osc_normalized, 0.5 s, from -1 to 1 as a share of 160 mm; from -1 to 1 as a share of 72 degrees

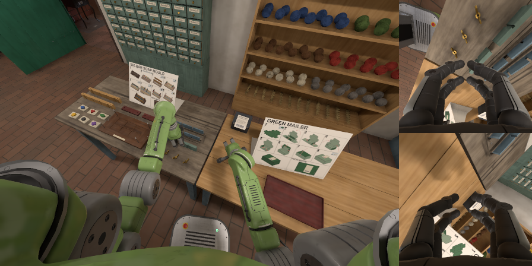R 504 -117 168, 66 0 -75, 64 53 56, 22, tips 18 -19 147, 18 19 147, -18 19 146, -18 -19 146. L 507 168 166, 0 -14 -99, 96 27 -4, 4, tips 18 10 147, 18 -10 146, -18 -10 147, -18 10 147. Base. Camera 103 9 868, 56 7 -82, 12 -99 0

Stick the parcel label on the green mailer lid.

[0.606, -0.211, -0.178, 0.211, -0.315, -0.327, 0.64, 0.000, 0.000, 0.000, 0.000, 0.000, 0.000, 0.000, 0.000, 0.000, 0.000, 0.000, 0.000, 0.000, 0.000, 0.000, 0.000, 0.000, 0.000, 0.94, 0.000, 0.000, 0.000, 0.000, 0.000, 0.000, 0.000, 0.000, 0.000, 0.000, 0.000, 0.000, 0.000, 0.000, 0.000]
